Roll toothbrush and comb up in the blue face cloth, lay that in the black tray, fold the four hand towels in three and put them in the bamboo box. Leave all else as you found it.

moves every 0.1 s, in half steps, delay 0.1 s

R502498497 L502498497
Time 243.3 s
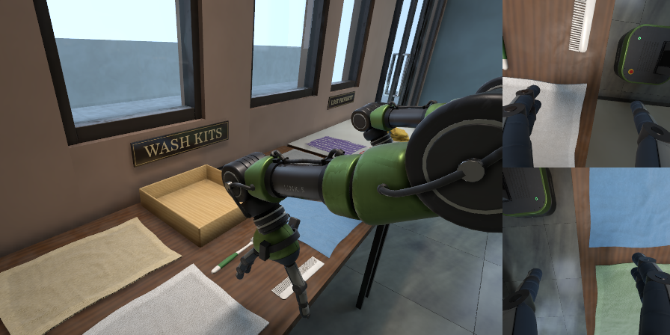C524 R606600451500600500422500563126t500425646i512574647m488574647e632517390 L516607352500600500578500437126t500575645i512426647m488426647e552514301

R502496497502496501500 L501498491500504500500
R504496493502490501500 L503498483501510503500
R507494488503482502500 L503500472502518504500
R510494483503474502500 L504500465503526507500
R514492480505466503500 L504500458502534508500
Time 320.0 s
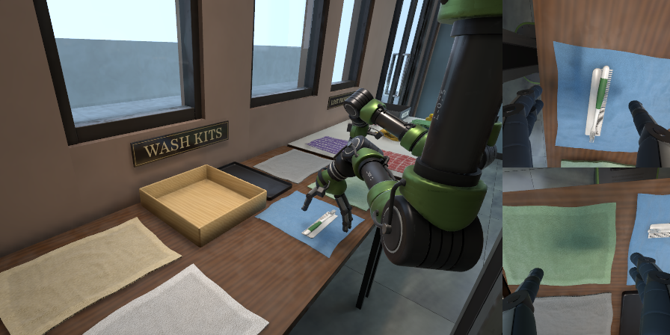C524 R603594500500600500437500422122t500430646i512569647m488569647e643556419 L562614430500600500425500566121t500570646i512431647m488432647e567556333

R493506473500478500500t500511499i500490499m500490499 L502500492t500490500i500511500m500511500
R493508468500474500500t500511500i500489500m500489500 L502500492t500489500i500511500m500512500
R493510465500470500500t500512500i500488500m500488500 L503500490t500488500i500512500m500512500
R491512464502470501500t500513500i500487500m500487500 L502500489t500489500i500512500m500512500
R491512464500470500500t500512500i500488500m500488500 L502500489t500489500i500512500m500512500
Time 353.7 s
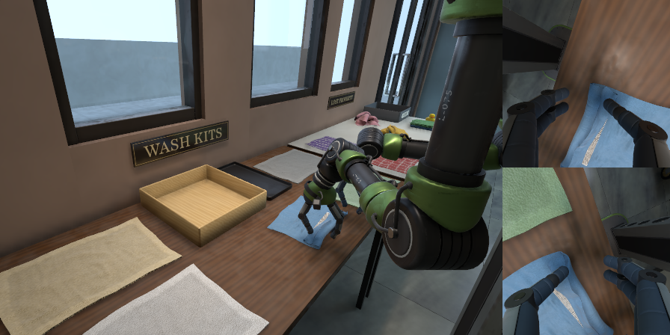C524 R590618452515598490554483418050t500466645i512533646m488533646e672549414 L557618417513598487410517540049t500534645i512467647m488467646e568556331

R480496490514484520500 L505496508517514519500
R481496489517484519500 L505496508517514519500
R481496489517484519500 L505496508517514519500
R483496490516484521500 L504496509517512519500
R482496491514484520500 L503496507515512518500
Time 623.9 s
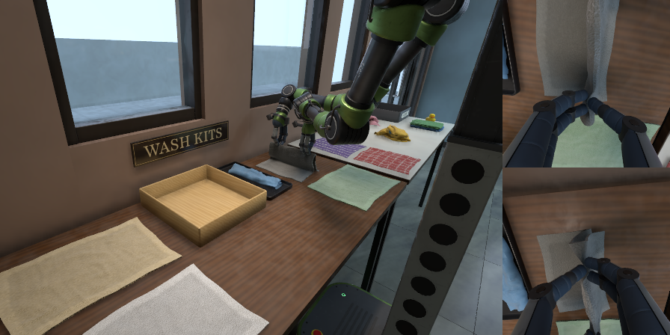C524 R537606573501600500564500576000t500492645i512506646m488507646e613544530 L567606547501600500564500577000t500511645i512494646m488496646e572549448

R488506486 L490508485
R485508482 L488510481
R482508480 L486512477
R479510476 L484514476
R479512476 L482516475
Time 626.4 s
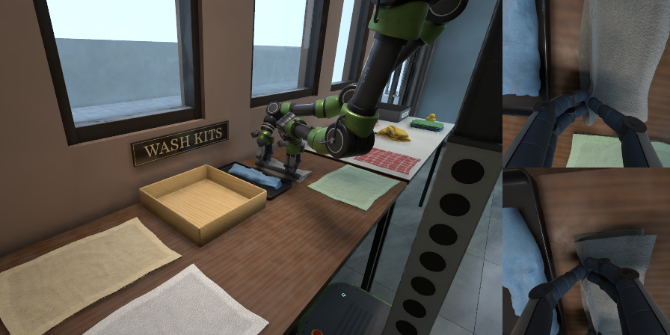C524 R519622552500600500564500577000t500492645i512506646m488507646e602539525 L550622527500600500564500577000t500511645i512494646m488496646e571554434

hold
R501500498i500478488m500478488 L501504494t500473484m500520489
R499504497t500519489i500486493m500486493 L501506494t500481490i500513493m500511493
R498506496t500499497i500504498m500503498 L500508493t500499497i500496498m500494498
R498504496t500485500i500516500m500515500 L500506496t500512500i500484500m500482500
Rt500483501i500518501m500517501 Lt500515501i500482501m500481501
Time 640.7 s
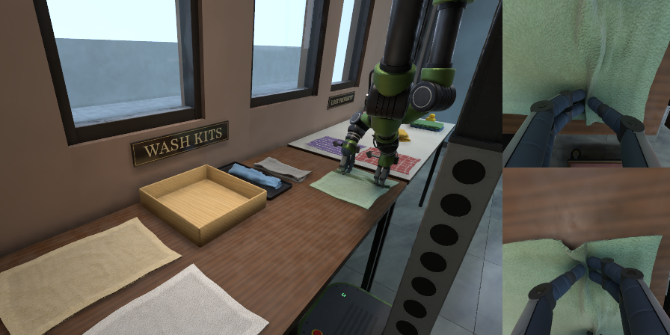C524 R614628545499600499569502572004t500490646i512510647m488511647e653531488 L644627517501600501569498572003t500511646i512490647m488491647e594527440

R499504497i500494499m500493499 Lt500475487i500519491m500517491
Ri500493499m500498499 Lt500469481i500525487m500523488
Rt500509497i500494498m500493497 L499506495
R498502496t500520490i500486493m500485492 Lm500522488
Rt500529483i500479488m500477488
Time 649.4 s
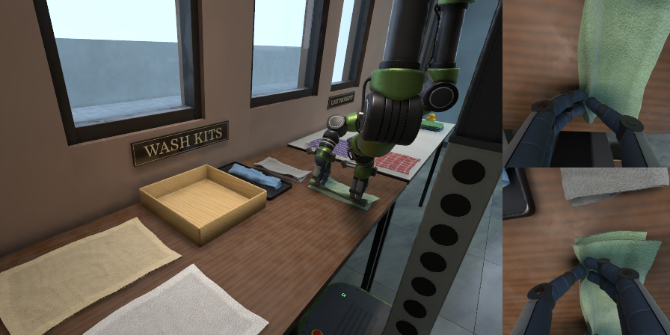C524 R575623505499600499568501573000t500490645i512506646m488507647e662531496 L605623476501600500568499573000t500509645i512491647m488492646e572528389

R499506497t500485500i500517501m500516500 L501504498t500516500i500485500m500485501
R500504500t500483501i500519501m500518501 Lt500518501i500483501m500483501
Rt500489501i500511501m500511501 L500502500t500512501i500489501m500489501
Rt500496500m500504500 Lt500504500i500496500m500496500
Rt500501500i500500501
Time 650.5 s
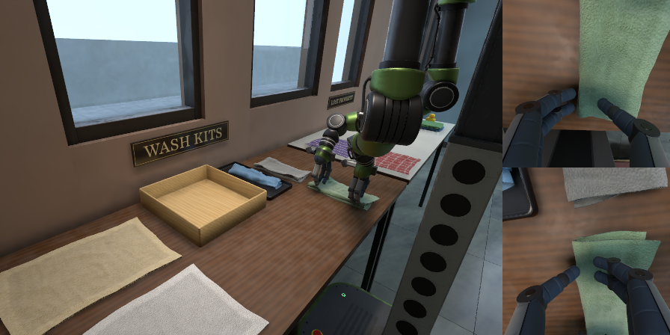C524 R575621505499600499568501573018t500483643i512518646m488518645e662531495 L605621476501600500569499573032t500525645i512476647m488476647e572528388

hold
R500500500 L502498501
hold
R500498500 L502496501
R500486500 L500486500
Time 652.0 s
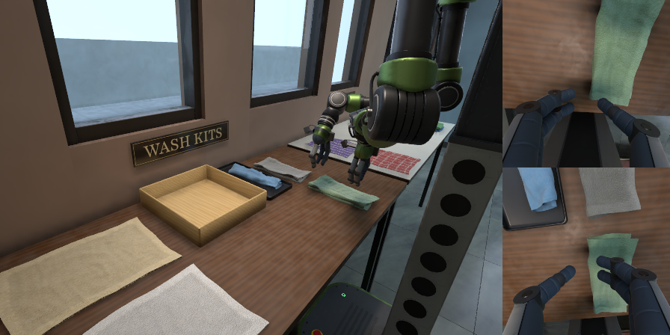C524 R568599502497600502567500574030t500476645i512523646m488523647e665530496 L599601472498600502567500574032t500525645i512476647m488476647e571523377

L496490495499500502500
R500496500
hold
hold
hold
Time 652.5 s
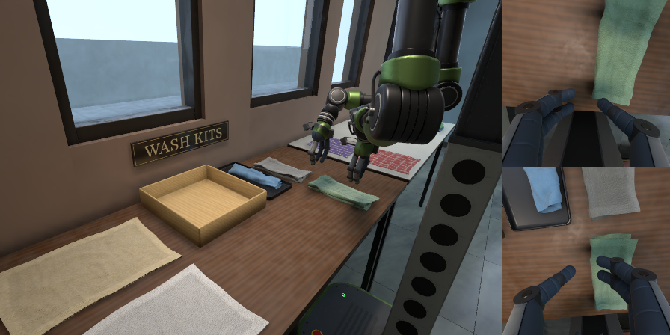C524 R567597501497600502567500574030t500476645i512523646m488523647e665530496 L598599471497600502567501574032t500525645i512476647m488476647e571523375

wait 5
B500502500
B500507500
B500515500
B500524500
B500532500
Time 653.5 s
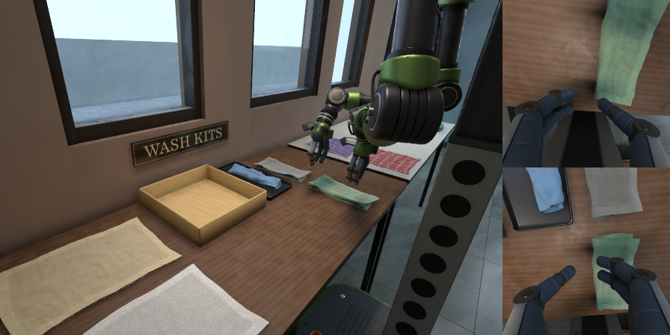C524 R566597500497600502567501574030t500476645i512523646m488523647e663530494 L596599469497600502567501574032t500525645i512476647m488476647e569523372

B500540500
B500546500
B500551500
B500556500
B500560500
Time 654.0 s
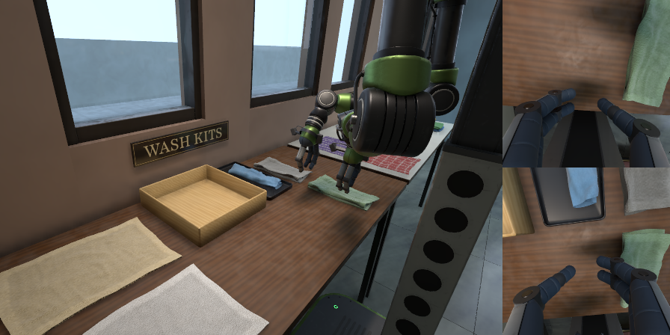C524 R552597482497600502567500574030t500476645i512523646m488523647e649530477 L582599452497600502567501574032t500525645i512476647m488476647e555523355

B500563500
B500565500
B500566499
B500565499
B500564500
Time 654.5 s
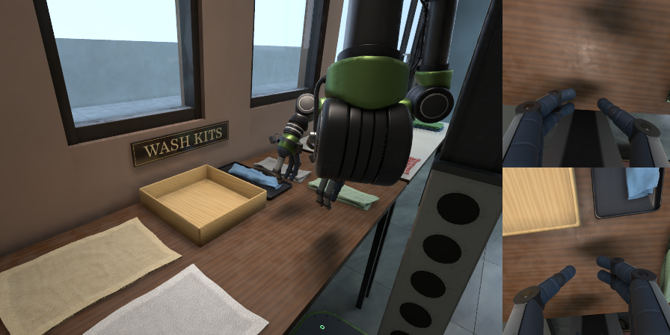C524 R530597456497600502567500574030t500476645i512523646m488523647e627530451 L560599425497600502567501574032t500525645i512476647m488476647e533523329

B500562500
B500559500
B500555500
B500550500
B500543500
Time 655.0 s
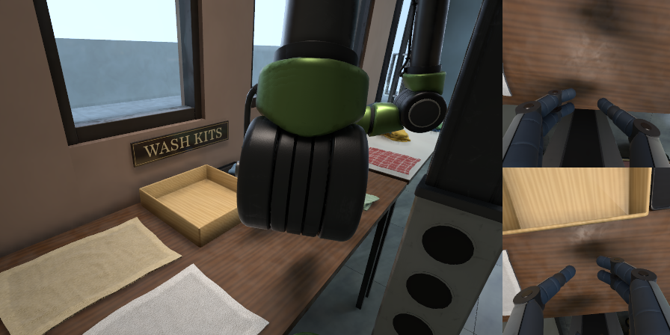C524 R509597430497600502567500574030t500476645i512523646m488523647e606530425 L539599400497600502567500574032t500525645i512476647m488476647e512523304

B500536500
B500529500
B500522500
B500514500
hold
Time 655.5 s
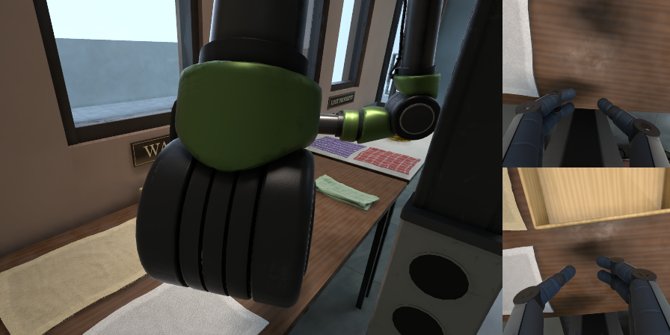C524 R497597415497600502567500574030t500476645i512523646m488523647e594530410 L527599385497600502567500574032t500525645i512476647m488476647e500523289

hold
B500500500
B500502500
B500504500
B500505500
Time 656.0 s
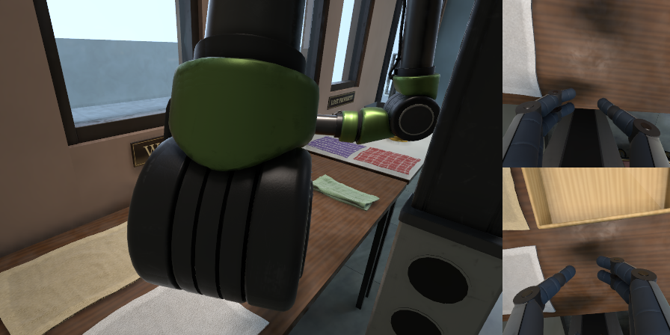C524 R497597415497600502567501574030t500476645i512523646m488523647e593530409 L527599385497600502567501574032t500525645i512476647m488476647e499523288

B500506500
B500506500
B500507500
B500507500
B500508500
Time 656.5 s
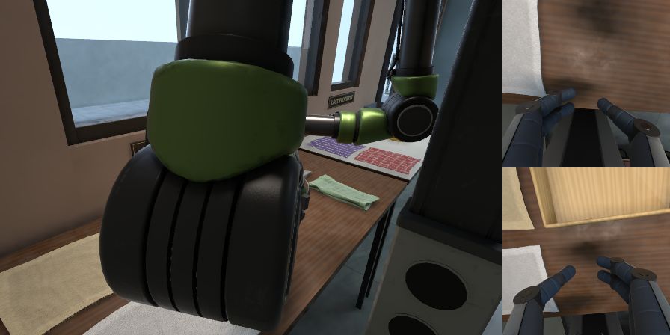C524 R494597412497600502567500574030t500476645i512523646m488523647e592530407 L524599382497600502567501574032t500525645i512476647m488476647e497523286

B500508500
B500509500
B500510500
B500510500
B500510500
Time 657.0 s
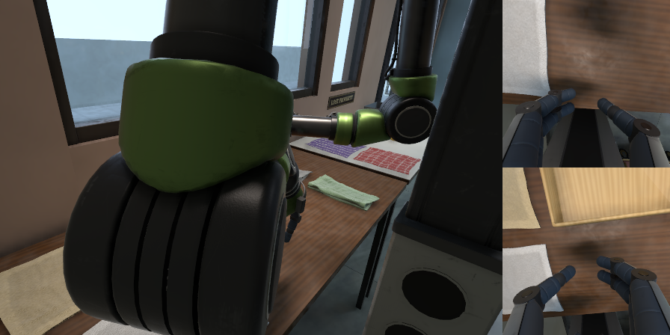C524 R491597409497600502567500574030t500476645i512523646m488523647e589530404 L522599378497600502567501574032t500525645i512476647m488476647e494523282

B500511500
B500511500
B500511500
B500511500
B500511500
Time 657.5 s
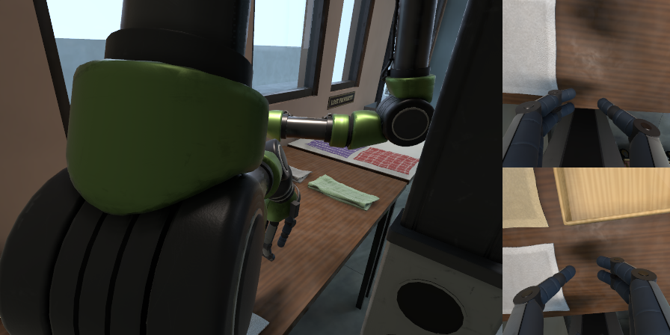C524 R488597404497600502567500574030t500476645i512523646m488523647e585530399 L518599374497600502567501574032t500525645i512476647m488476647e491523278

B500510500
B500510500
B500510500
B500510500
B500509500
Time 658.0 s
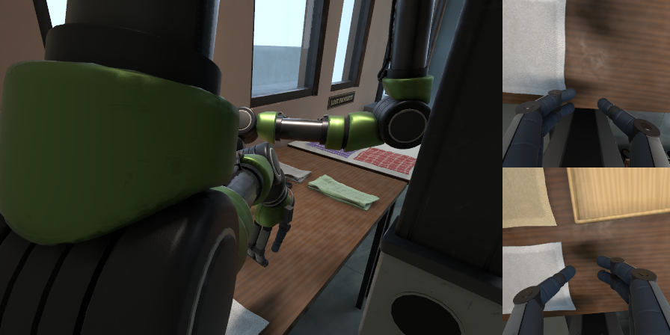C524 R484597400497600502567500574030t500476645i512523646m488523647e581530394 L514599369497600502567501574032t500525645i512476647m488476647e487523273

B500509500
B500508500
B500507500
B500506500
B500506500
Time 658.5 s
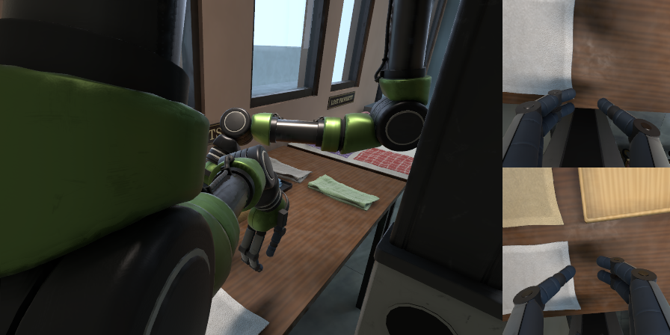C524 R481597396497600502567500574030t500476645i512523646m488523647e578530391 L511599366497600502567501574032t500525645i512476647m488476647e484523270

B500505500
B500504500
B500503500
hold
B500501500
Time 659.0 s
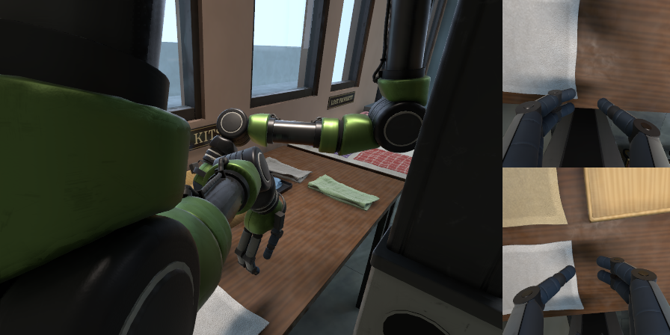C524 R479597394497600502567500574030t500476645i512523646m488523647e577530390 L510599364497600502567501574032t500525645i512476647m488476647e483523268

hold
hold
hold
hold
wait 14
R505500503 L486498496
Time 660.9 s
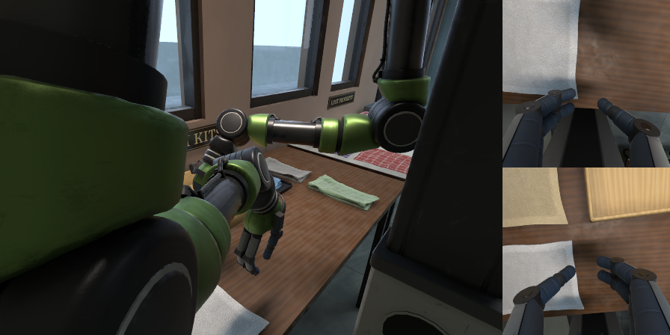C524 R479597394497600502567500574030t500476645i512523646m488523647e577530389 L510599364497600502567501574032t500525645i512476647m488476647e483523268

R512500507 L472496493
R516498512 L456496488
R518498513500498500500 L450494486502498501500
R521498515 L441494486
R523500516 L435494484
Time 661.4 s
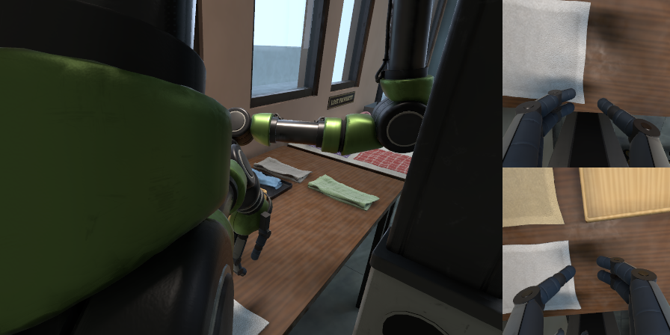C524 R482597396497600502567500574030t500476645i512523646m488523647e578530388 L502599362497600502567500574032t500525645i512476647m488476647e488521265

R525500517500498500500 L430494484502498501500
R525500513 L429494483
R527500505500496500500 L424494483501498503500
R527500493 L421494483
R528500480 L420494482499498502500
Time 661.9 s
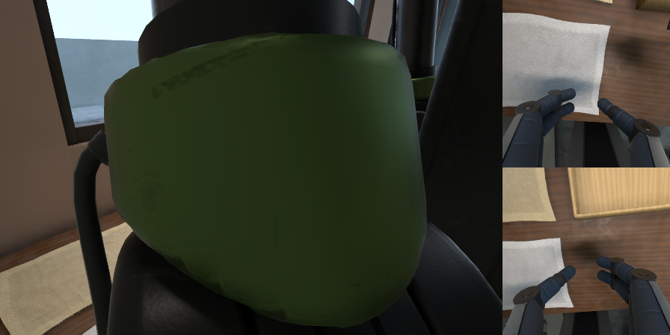C524 R487597399497600502566500576030t500476645i512523646m488523647e581529386 L486597359496600504566500575032t500525645i512476647m488476647e506520265

R529502464 L417494483
R531502448502498501500 L415496482501498503500
R531502440 L412496483501498503500
R531504432 L414496481
R528504426 L414496484499498502500
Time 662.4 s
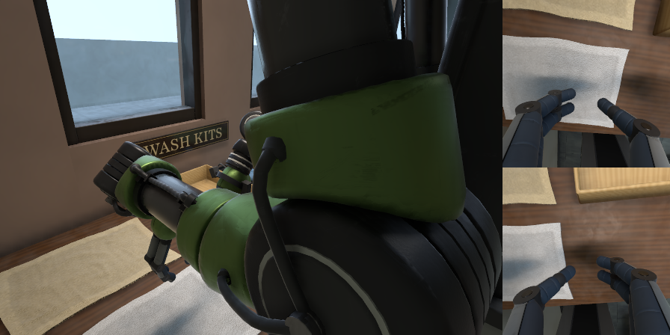C524 R494597389497600503565500576030t500476645i512523646m488523647e590527387 L467596355496600504565500576032t500525645i512476647m488476647e518523278

R521504422499498502500 L420496482
R511502418 L422496482499498502500
R496502414501498503500 L430498481
R483502408 L437498481
R469502403 L446500482
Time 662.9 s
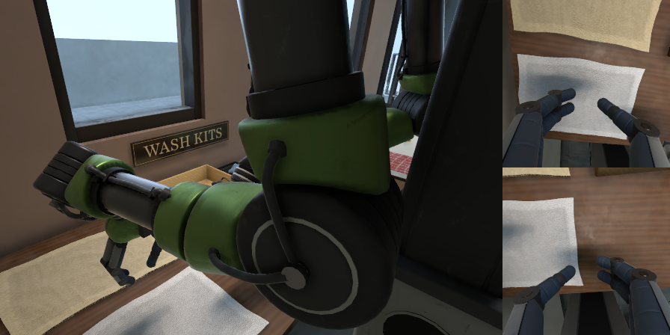C524 R496598370496600504564500577030t500476645i512523646m488523647e592526399 L449596351495600504564500577032t500525645i512476647m488476647e515527294

R459504401 L451500480500500500500
R452502401 L456500481
R451502403500500500500 L460498481
R452502409 L465498484
R457502416 L470498484
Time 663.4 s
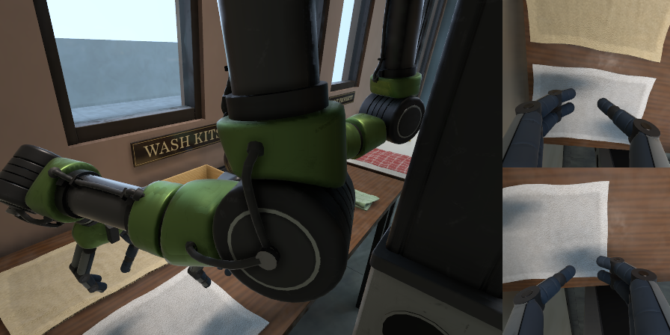C524 R487599351495600504564500577030t500476645i512523646m488523647e578530401 L439596347495600504564500577032t500525645i512476647m488476647e511529299

R464502427499500502500 L473500486
R469500439 L478500487
R481500461 L486500492
hold
L500498500
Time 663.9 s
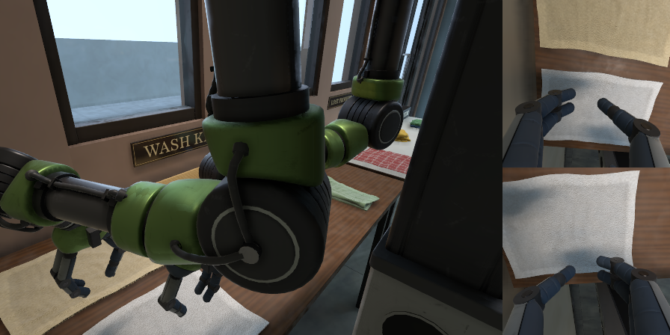C524 R479599337495600504564500577030t500476645i512523646m488523647e565532395 L434596344495600504564500577032t500525645i512476647m488476647e507530302

hold
hold
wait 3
R502500501
hold
hold
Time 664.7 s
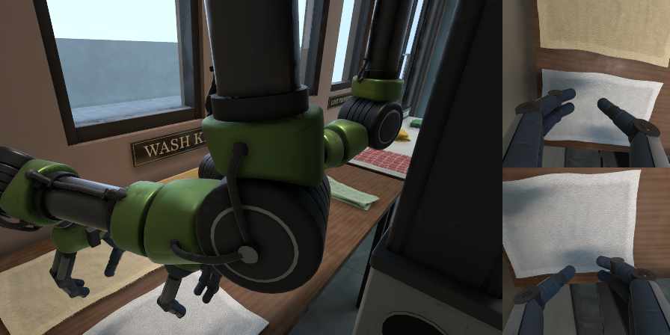C524 R479599337495600504564500577030t500476645i512523646m488523647e565532395 L434596344495600504564500577032t500525645i512476647m488476647e507530302

R498506492 L501506498
R493512484 L502514497
R488520474498502499500 L501522494498502499500
R486524468 L502526492498502496500
R485528463498502496500 L501530491
R480530460498502496500 L501534491498502496500
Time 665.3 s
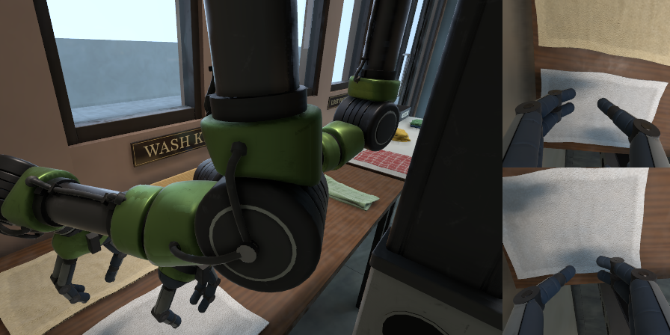C524 R478603333495600503564500576030t500476645i512523646m488523647e562532393 L434599343496600503565500576032t500525645i512476647m488476647e506530302

R479532457496502495500 L501536491498502496500
R480534455495502497500 L502536489498502496500
R480536455 L502538489498502496500
R479536457497502498500 L502540489498502496500
R480536460 L502542492
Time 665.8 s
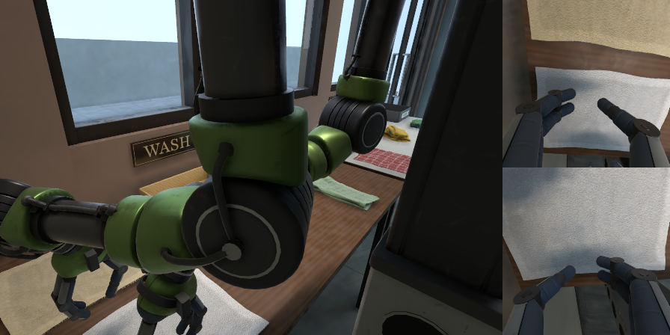C524 R472611323498600501565500576030t500476645i512523646m488523647e550531384 L434608341499600502566499575032t500525645i512476647m488476647e503531304

R480536463 L503544495
R481538465 L503546495
R482538468 L503546495
R483536474 L504544498
R486534477 L504542498
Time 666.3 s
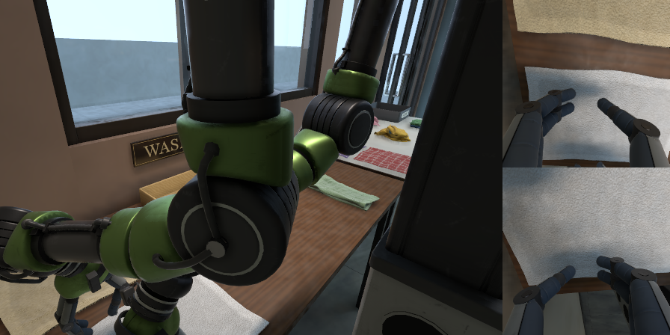C524 R468619316499600500566500575030t500476645i512523646m488523647e542529378 L434617340500600501566499575032t500525645i512476647m488476647e500531305

R490530485 L503536499
R494526490 L503530499
R499520495 L503522499
R501516498 L503516499
hold
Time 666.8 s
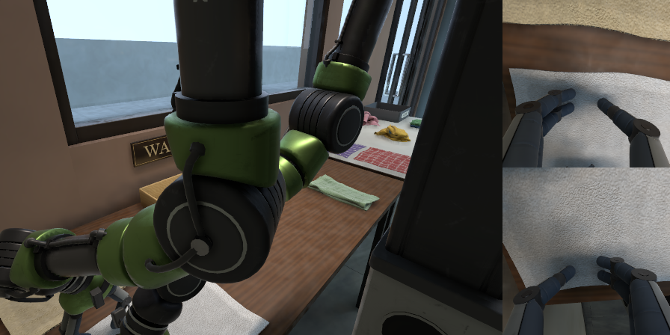C524 R465625312499600500566500575030t500476645i512523646m488523647e536526372 L434625339500600501566499575032t500525645i512476647m488476647e497531306

L502502501
hold
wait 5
R503500499
R503502499 L503500502
L503502502
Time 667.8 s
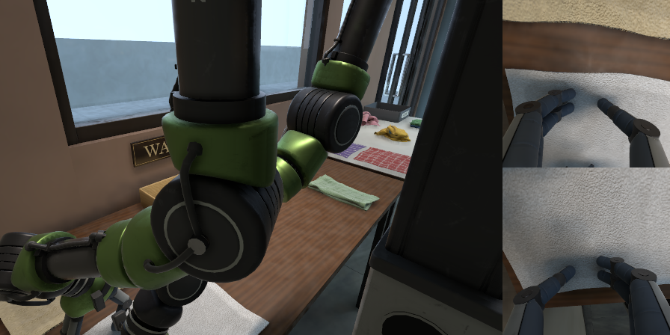C524 R465627312499600500566500575030t500476645i512523646m488523647e535525371 L434627339500600501566499575032t500525645i512476647m488476647e497531306

R502502501 L503504502
R502502501 L503504499
R502502501 L503504499
R502502501 L503504499
hold
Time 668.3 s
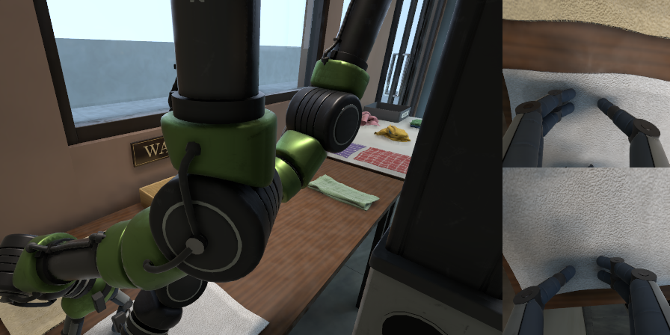C524 R465627312499600500566501575030t500476645i512523646m488523647e534525371 L434627339500600501566499575032t500525645i512477646m488476646e497531306

R502502501 Lm500501500
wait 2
Rt500504500i500496500m500496500 Lt500496500i500504500m500504500
Rm500495500 L503504499m500505500
R503504502t500505500i500495500 Lt500496500i500505500
Rt500505500i500495500m500495500 Lt500496500i500504500m500504500
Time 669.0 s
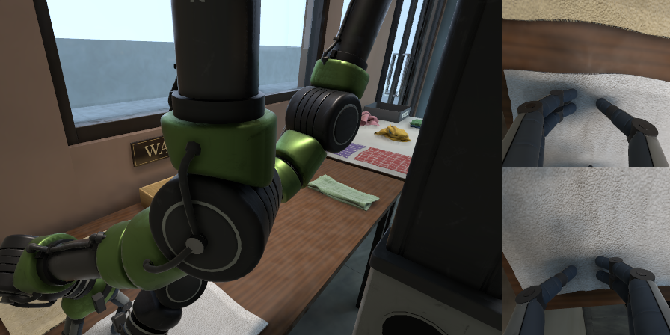C524 R465628312499600500566500575025t500479645i512521646m488521647e534525371 L434628339500600501566499575026t500522645i512479646m488479646e496531306

Rt500505500i500495500m500495500 Lt500496500i500504500m500504500
Rt500505500i500495500 Lt500496500i500504500m500504500
Rt500505500i500495500m500496500 Lt500496500i500504500m500504500
R503504499t500505500i500495500m500496500 Lt500496500i500504500m500504500
Rt500505500i500495500m500496500 Lt500496500i500504500m500504500
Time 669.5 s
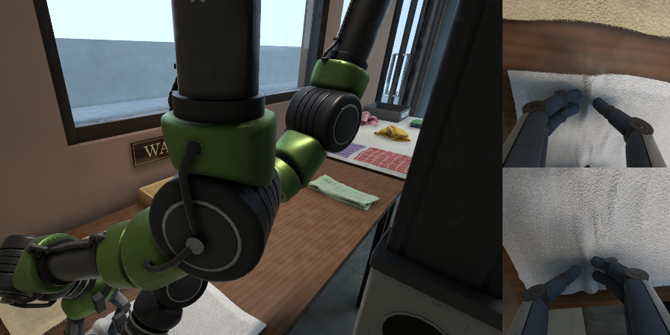C524 R465628312499600500566501575012t500486645i512514647m488515646e534525371 L434628339500600501566499575015t500517645i512485646m488484646e496531306

Rt500505500i500495500m500496500 Lt500496500i500504500
Rt500505500i500495500m500496500 L503504502t500496500m500504500
Rt500505500i500495500m500496501 Lt500496501i500504501
Rt500505500i500495500 Lt500496501m500504501
Rt500501500i500494500m500495500 L503504499t500495500i500504500
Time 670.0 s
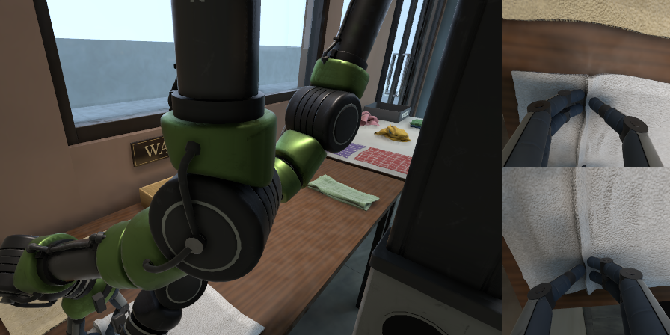C524 R465628312499600500566501575003t500490646i512510647m488511647e534525370 L434628340500600501566499575005t500512646i512490647m488489646e496531306

Rt500501499i500493499m500494499 Lt500494500i500505500m500504501
Ri500498499m500493499 Lt500494500i500506500m500506500
R503504502m500496500 L503504499t500499499
Rt500514494i500490495m500492496 Lt500497499i500502499m500503499
Rt500524487i500481491m500484491 Lt500485493i500511495m500511495
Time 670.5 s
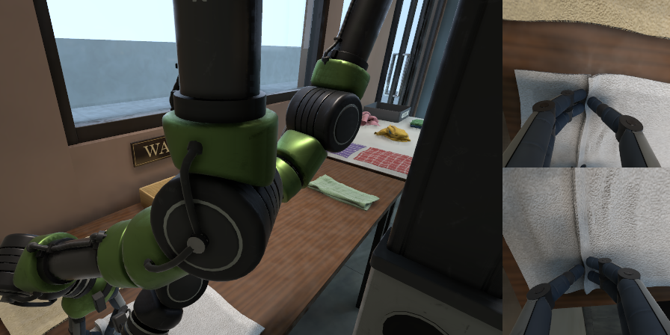C524 R465627312499600500566501575003t500488646i512508647m488508647e534525371 L434627339500600501566499575002t500511647i512492648m488491648e496531306

Rt500531481i500475487m500478487 L503504499t500474487i500518491m500519491
Lt500468480i500524487m500524487
hold
hold
R503504499
L502504501
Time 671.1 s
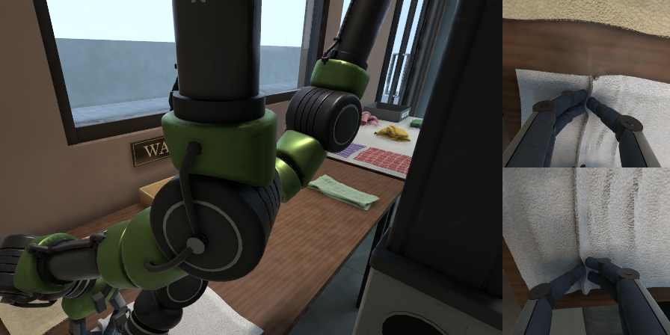C524 R465628312499600500566501575000t500490645i512507647m488508646e534525371 L434628339500600501566499575000t500508646i512493647m488492647e496531306

hold
hold
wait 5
R505500503498500499500 L503498502
R507492504 L504492505498500499500
R511486509 L508484510
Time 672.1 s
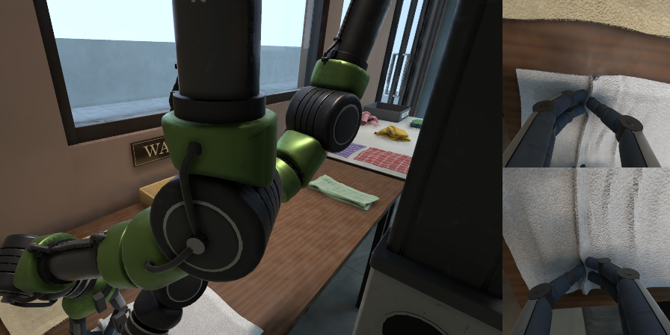C524 R466628312499600500566501575000t500490645i512507647m488508646e534525371 L435627339500600501566499575000t500508646i512493647m488492647e496531306

R512480512498500499500 L512478512
R515476514 L514474515
R519474516 L518474517
R519472518 L519472518
R521472519 L519472518
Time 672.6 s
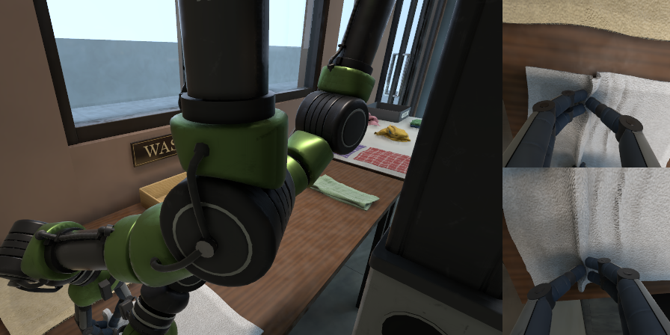C524 R468622315500600499566501575000t500490645i512507647m488508646e541528377 L438622343501600500566499575000t500508645i512493647m488492647e500531304

R521472519 L518472520
R521474519 L520474521
R521472519 L520474521
R523474521 L520472521
R523474521 L522474522
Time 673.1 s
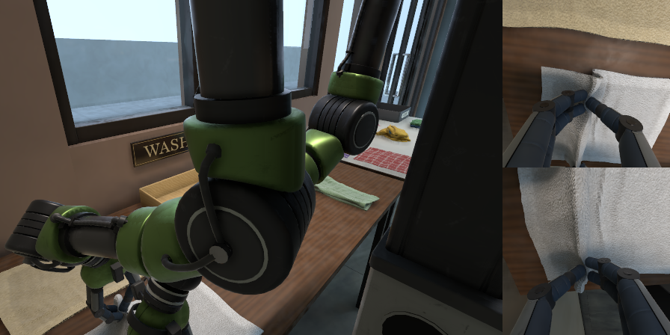C524 R472617319500600499566501575000t500490645i512507647m488508646e547530382 L441617347500600500566500575000t500508645i512493647m488492647e503531302

R522476522 L522474522
R523478523 L522476522
R523478523 L522476522
R523478523 L523478523
R523478523 L523478523
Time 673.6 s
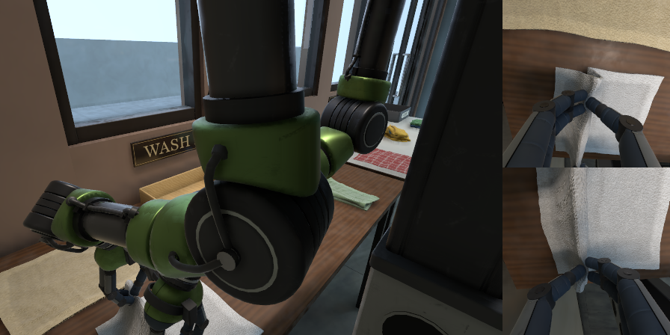C524 R477612324500600499566501575000t500490645i512507647m488508646e554531387 L445612351501600500566500575000t500508645i512493647m488492647e506530299

R523478523 L522478525
R523480523 L523478523
R523482523 L523480523
R523484523 L523484523
R523490523 L522492525
